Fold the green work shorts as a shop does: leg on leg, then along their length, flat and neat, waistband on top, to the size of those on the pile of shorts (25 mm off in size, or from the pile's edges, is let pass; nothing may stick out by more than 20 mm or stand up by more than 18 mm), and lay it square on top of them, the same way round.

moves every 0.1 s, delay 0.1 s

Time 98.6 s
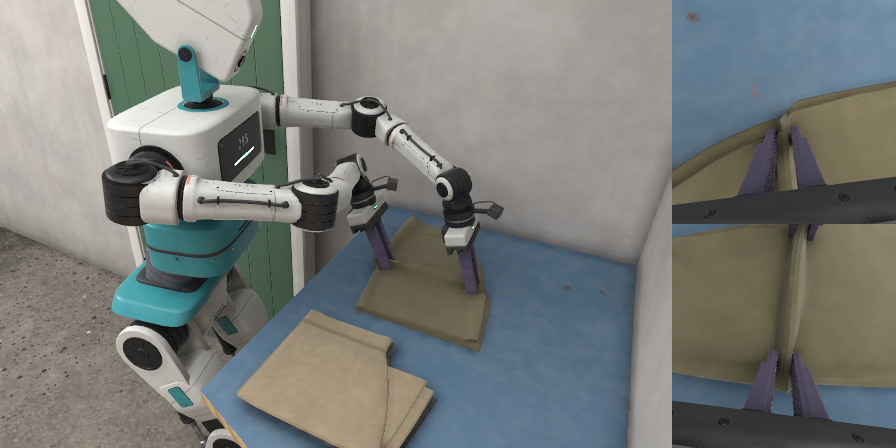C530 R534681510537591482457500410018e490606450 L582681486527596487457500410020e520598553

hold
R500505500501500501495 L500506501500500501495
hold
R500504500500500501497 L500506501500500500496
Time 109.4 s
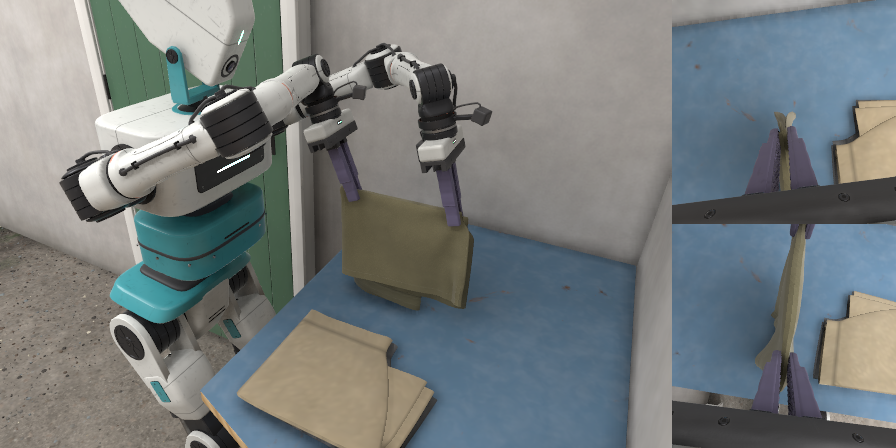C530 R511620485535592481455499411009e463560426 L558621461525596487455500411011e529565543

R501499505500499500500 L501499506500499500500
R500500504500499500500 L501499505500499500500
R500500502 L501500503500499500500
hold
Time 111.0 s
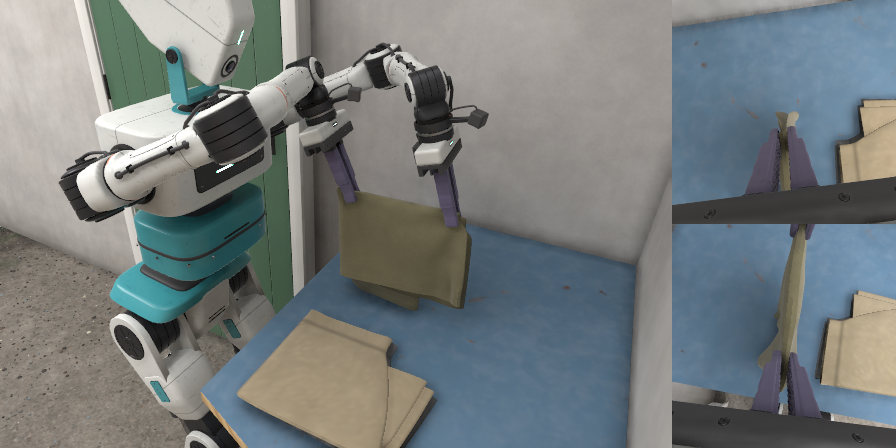C530 R509620482538592487456505410009e461560418 L557621459528596493456506410011e528563537

R494499490504500498500 L494499490504500498500
R494499489504500498500 L493499489504500497500
R493499489505500498500 L493499489504500497500
R493500488505500498500 L494499489505500497500
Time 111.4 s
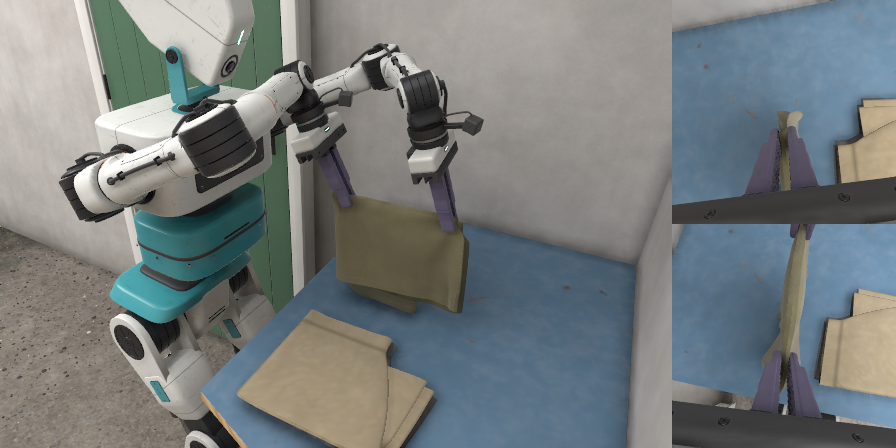C530 R506620477541591493457513411009e457562408 L554620454532595499457513411011e526562529

R493500488505500498500 L494499488505500498500
R493499489505500498500 L493499488505500498500
R493499489505500498500 L493499488504500497500
R493499489504500498500 L493499488504500497500e489496479
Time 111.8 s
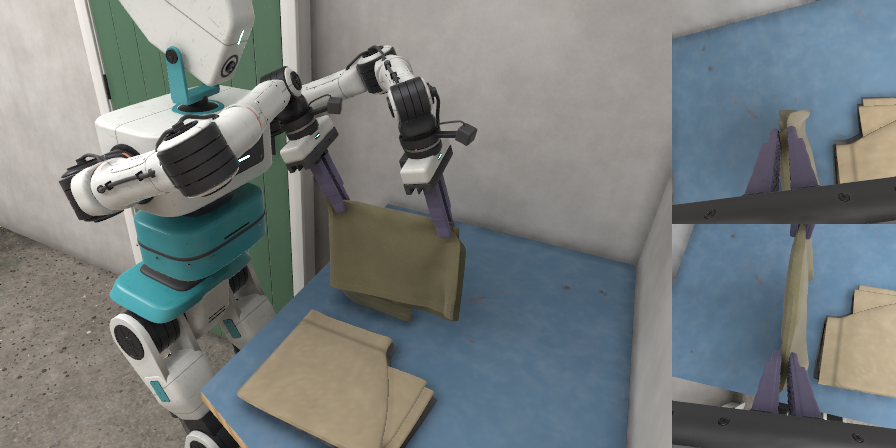C530 R503620472544590500457521412009e452565399 L551620449535594506457521412011e522562519

R493499488504500498500 L494500488504500497500
R493500489505500498500 L494499489504500497500
R493500490504500498500 L494499490504500498500
R494499490504500498500 L494499491504500498500
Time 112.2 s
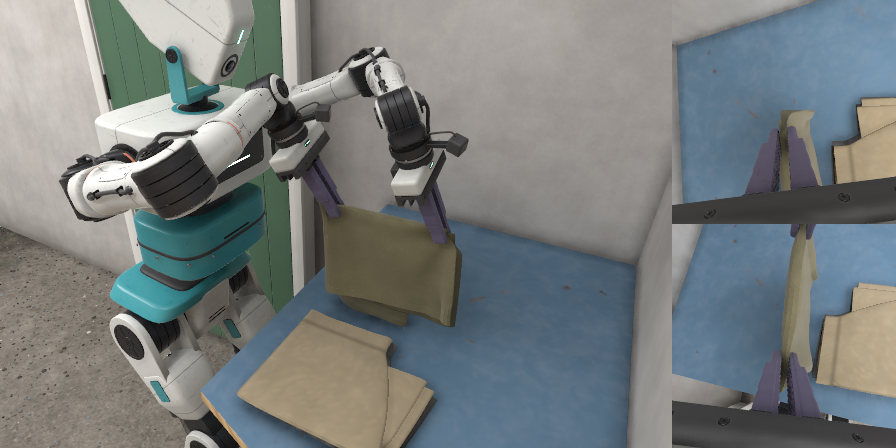C530 R501620468547588506458528414009e448567392 L548620444538592511459528413011e518561512

R495499491504500498500 L494500491504500498500
R495500492503500498500 L495500491503500498500
R495499493503500498500 L496499492503501498500
R496499494503500499500 L497499494503501498500
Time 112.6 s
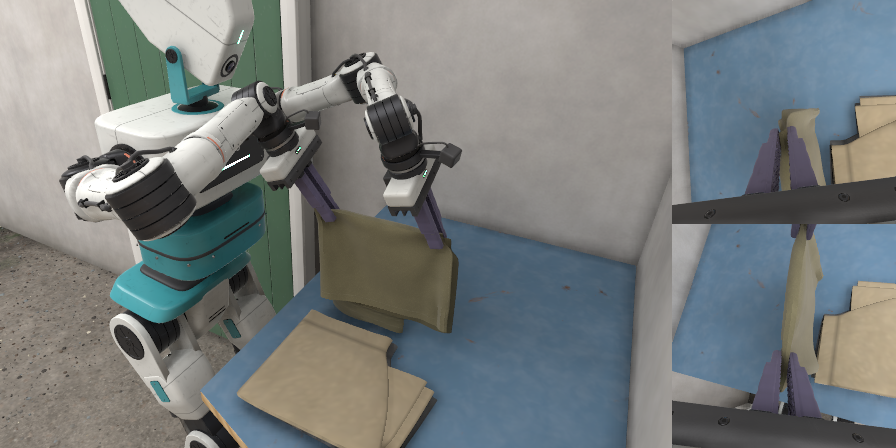C530 R498620463550586511459534415009e441571384 L546620440541590517459535415011e513562502

R497500495502500499500 L497500495
R498500497 L498500497501500499500
R499499499501500500500
hold
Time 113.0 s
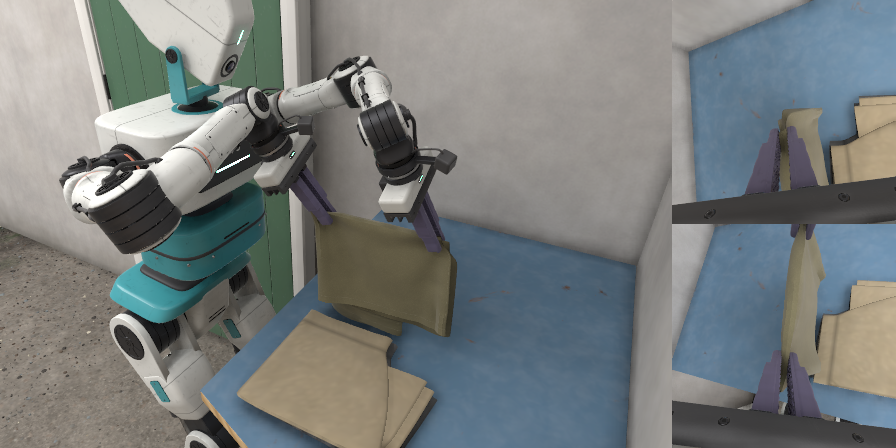C530 R497619461551585513460537416009e438573382 L545620438542588519460538417011e511563500

R500500500
hold
hold
hold
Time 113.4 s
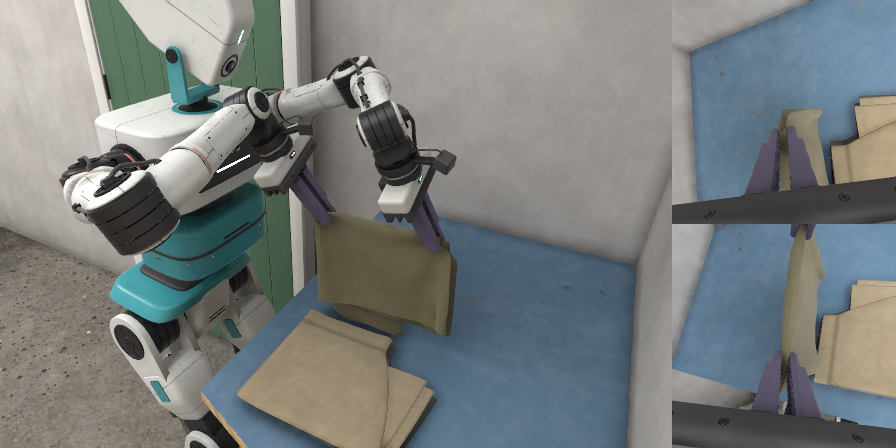C530 R497619461551585513460537416009e438573382 L545620438542588519460538417011e511563500

R500499501 L501500501500499500500 B500500499
B500500497
R500499501 L501499501 B500500496
R501500502500499500500 L501499502 B500500495
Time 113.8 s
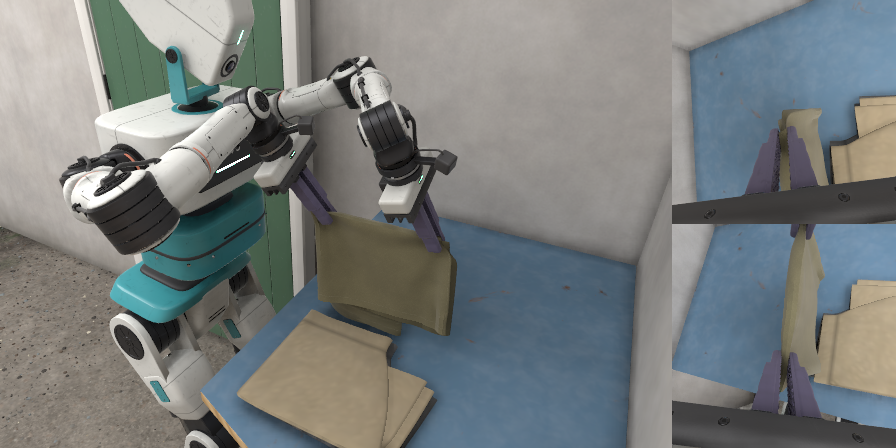C530 R497619461551585513459537417009e438573382 L545620438542589520460538416011e511563499

R501500503 L502499504 B500500494
R501500503500499500500 L502500505500499500500 B500500493
R501499503 L502500505 B500500491
R502499504500499500500 L503500506500498500500 B500500490
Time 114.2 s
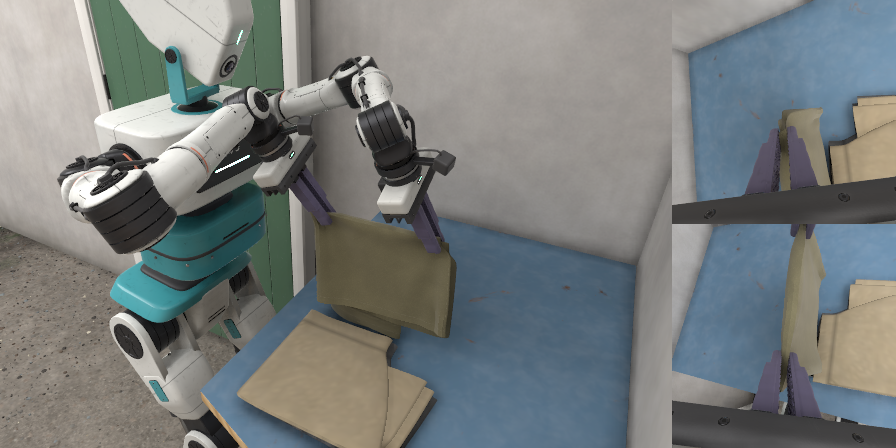C530 R497619460551585512459537417009e436573382 L544620437542589519459537417011e512563499

R502499505500498500500 L504499508 B500500489
R502500506501498500500 L505499509500498500500 B500500488
R503500506501498499500 L505499510500498500500 B500500487
R503499506500497499500 L505500511500498500500e504495508 B500500486
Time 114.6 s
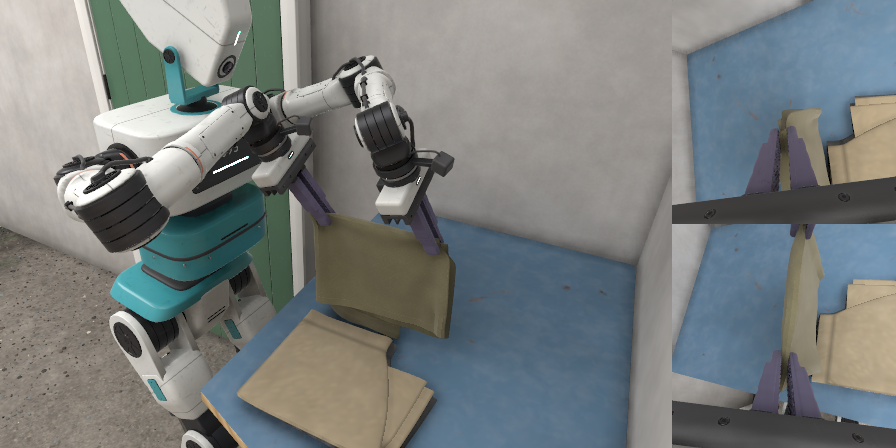C530 R496619460551585512458537417009e433573383 L544620436542589519458537417011e515562498

R504499508500497500500 L505500511500497500500 B500500485
R504499509500497500500 L506499512500497500500 B500500484
R504500508500497500500 L507500513500497500500 B500500483
R504500508501497500500 L508500515500497500500 B500500483
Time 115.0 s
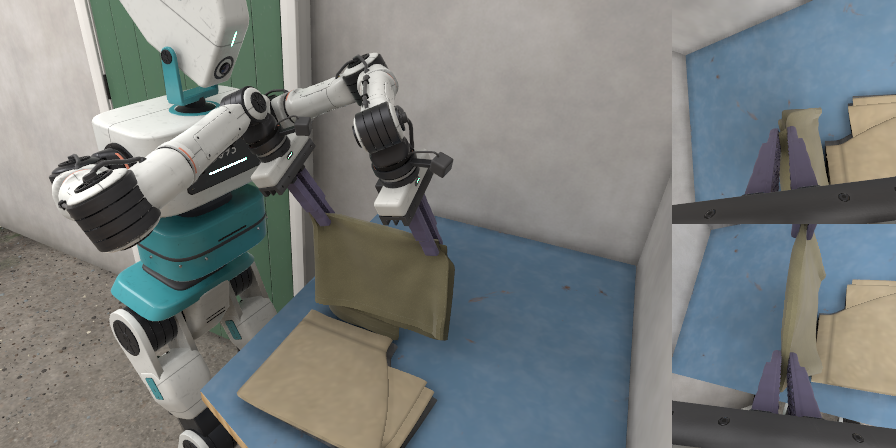C530 R496619459552585512458537417009e430573384 L543620435542589518458537417011e517561498

R504500510501497500500 L508499515500497499500 B500500482
R505499511500496500500 L508499516500496499500 B500500481
R505499510500496500500 L508500516501496500500 B500500479
R505500510500496500500 L508500517501496500500 B500500479
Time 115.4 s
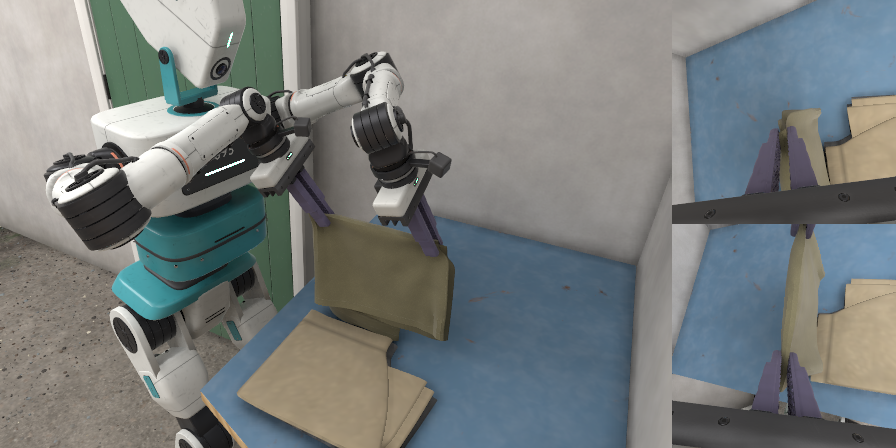C530 R496619459551585512457537418009e428573385 L543620435543588518458537417011e520560498

R505500511500496499500 L509500517500496500500 B500500479
R506499512500496499500 L510499519500496500500e508496515 B500500478
R506499512501496500500 L510499519500496500500e507495515 B500500477
R506500512501496500500 L509499519500496500500 B500500477
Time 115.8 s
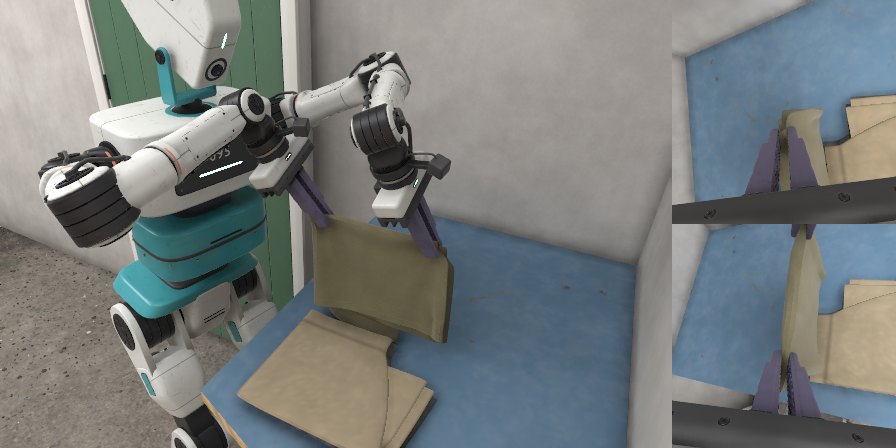C530 R496619458552585511457537418009e423573387 L543620434543588518457537418011e524559496

R506499513500496500500 L510500520500495500500 B500500477
R506499513500495500500 L511500521500495500500 B500500477
R507499513500495499500 L511499521501495500500 B500500476
R507500513500495499500 L510499521501495500500 B500500476
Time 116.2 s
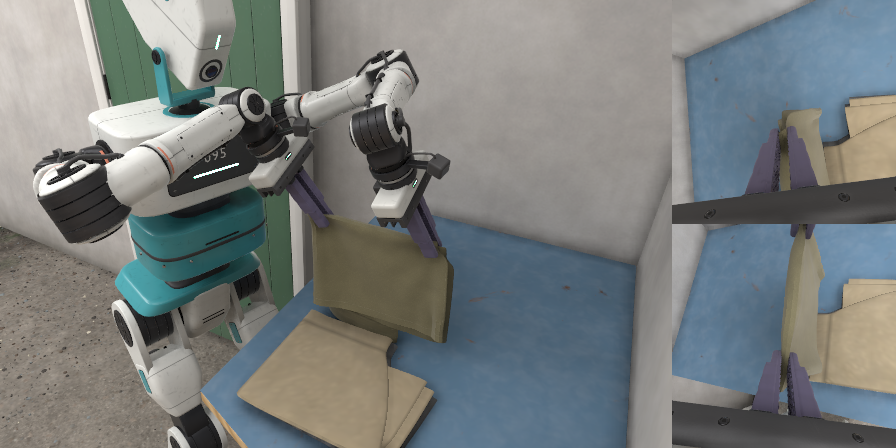C530 R495619458551585511456537418009e419574389 L543620434543589517457537418011e528559495

R506500513500495500500 L510500521500495500500 B500500476
R507499514501495500500 L511500521500495500500e508497517 B500500476
R507499514501495500500 L511499521500495500500 B500500476
R506500513500496500500 L511499521500495500500 B500500476
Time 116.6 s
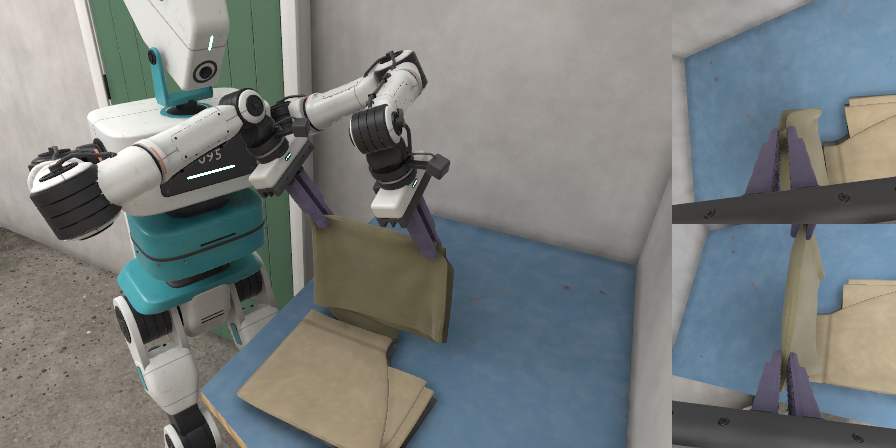C530 R495619458552585511457537418009e416574391 L543620433543589518457537418011e531559494

R506500514500496500500 L511500522501495500500 B500500476
R507499514500495499500 L511500522501495500500 B500500476
R507499513501495499500 L511500521500495500500 B500500476
R506499513501495500500 L511499521500496500500 B500500476
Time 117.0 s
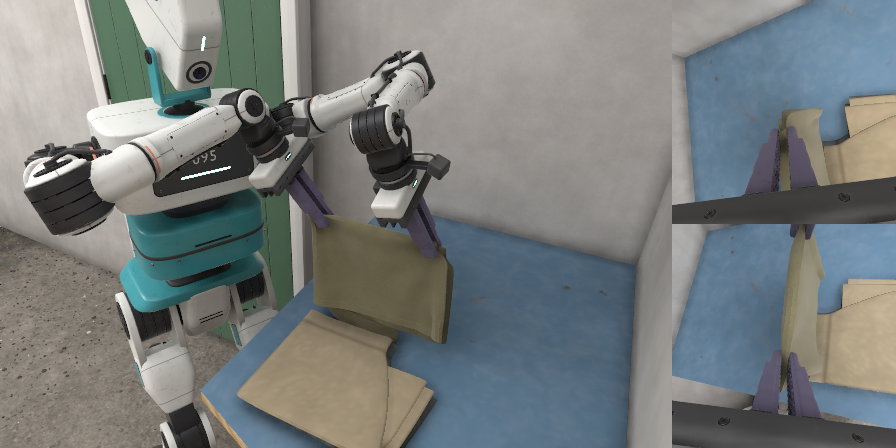C530 R495619458552585511457537418009e411574395 L542620433543589518457537418011e536559493

R507500513500495500500 L511499521500496500500 B500500477
R507500514500495500500 L511500521500495500500e506499517 B500500478
R506500513500495500500e508498506 L511500521501495500500 B500500478
R506499513500496500500 L510499520501495500500 B500500478
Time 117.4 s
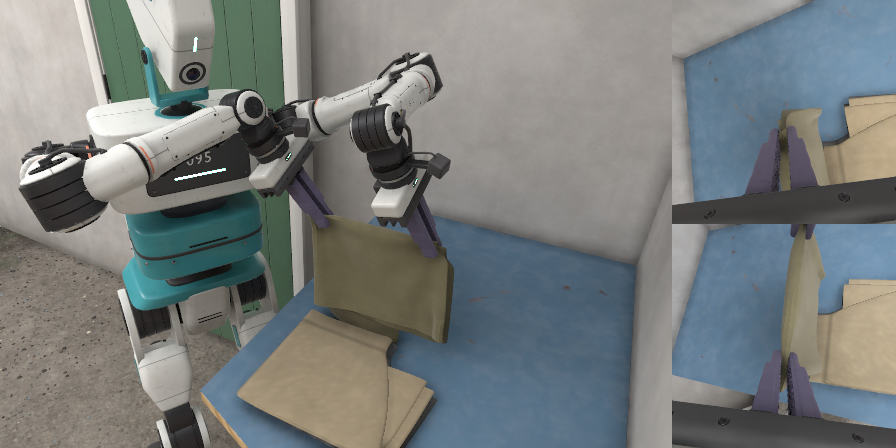C530 R496620458551585511457537418009e409575397 L543620434543589517457537418011e538559493

R506499512500496499500 L510499519500495499500 B500500479
R506499512501496499500 L510500519500496499500 B500500480
R506499512501496500500 L509500519500496500500 B500500481
R506500512500496500500 L509499518500496500500 B500500481
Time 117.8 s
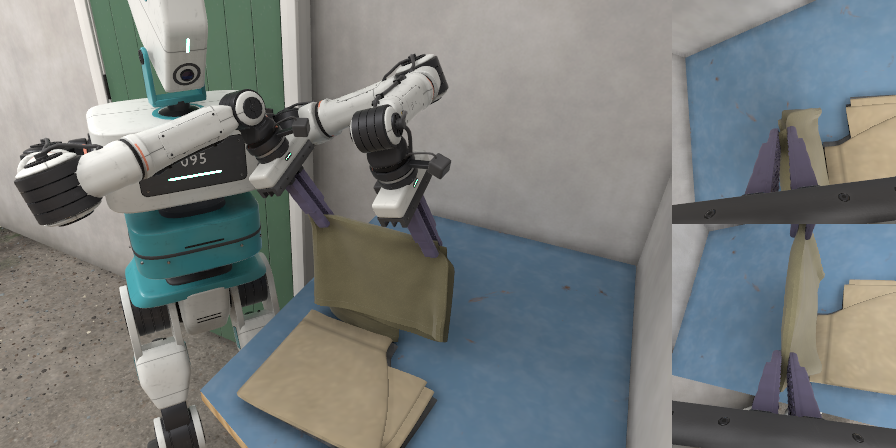C530 R496619459552585511457537418009e406574401 L543620434543589518457537418011e542561492

R505500511500496500500 L509499518501496500500 B500500482
R505499510500496500500 L508500517501496500500 B500500483
R505499510500496500500 L508500516500496500500 B500500484
R505500510500496500500 L508500515500496500500 B500500485
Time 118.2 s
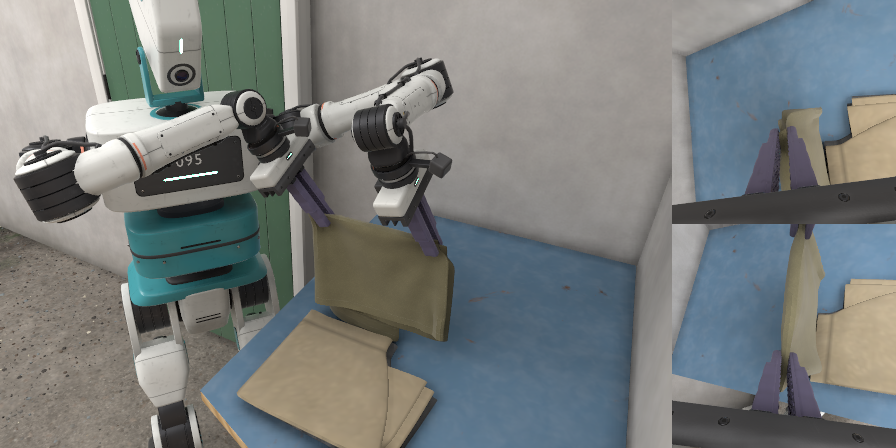C530 R496619459551585512457537418009e404574403 L543620435543589518457537418011e544562491

R504500509501497499500 L508499514500497500500 B500500486
R504499509501497499500 L507499513500497500500 B500500487
R504499508500497500500 L506500513500497500500 B500500488
R504500508500498500500 L506500512501498499500 B500500489
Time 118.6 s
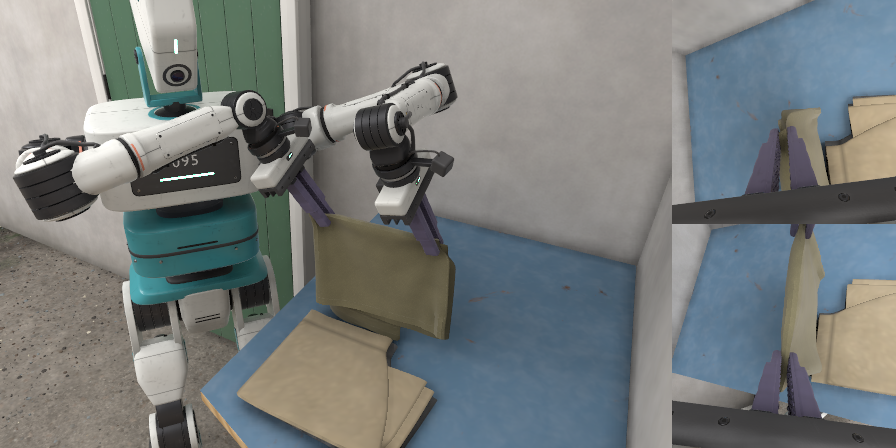C530 R496619459552585512458538417009e403575405 L544620435542589518458537417011e546564492

R503500507500498500500 L506500511501498499500e502499509 B500500490
R502499506500498500500 L505499509500498500500 B500500491
R502499505500498500500 L504499509500498500500 B500500492
R503500505500498500500 L504500508500498500500 B500500494
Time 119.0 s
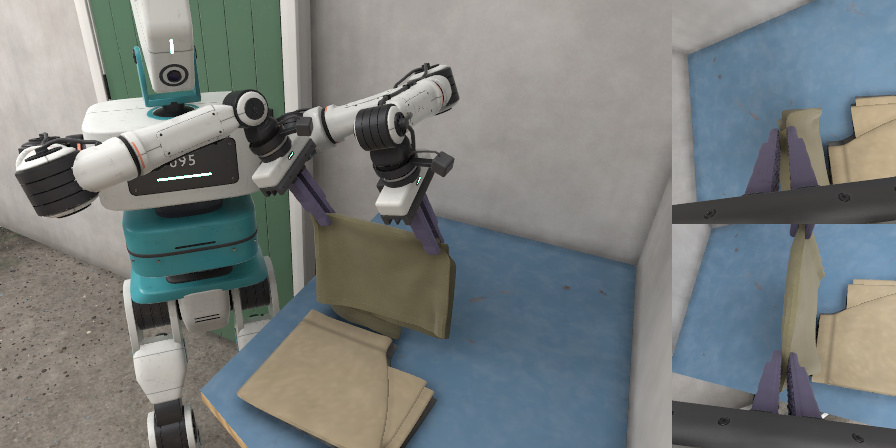C530 R496619460551585512458537417009e402575408 L544620436542589519458537417011e547565492

R502500505501498500500 L503500507500498500500 B500500495
R501499505 L503500506 B500500496
R501499503500499499500 L502499505500499500500
R501499502 L502499504 B500500499
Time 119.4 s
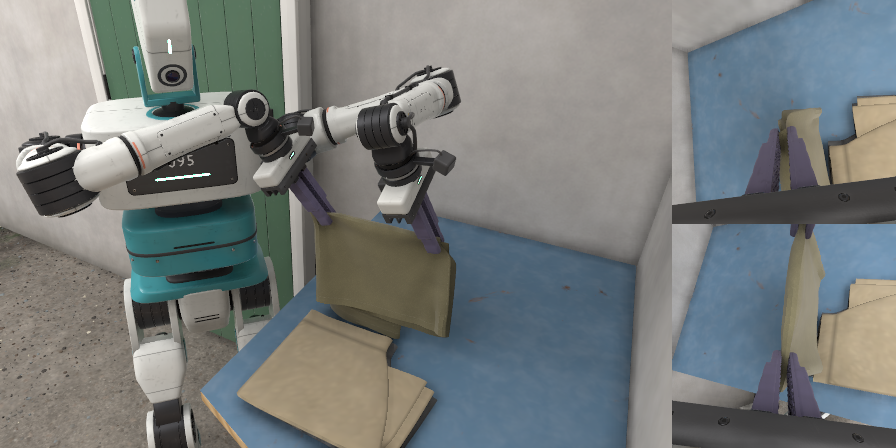C530 R497619461551585513459537417009e402575408 L545620437542589519459537417011e548566492

R501500502500499500500 L501500503
L501500502
L501500501500499500500
hold
